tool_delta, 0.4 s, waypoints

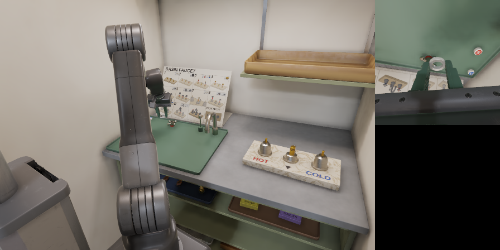R -153 499 1066, 3 94 34, -100 0 9, 27. Camera 609, -3 47 88, 100 6 0

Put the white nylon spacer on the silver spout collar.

R568394425504501510494
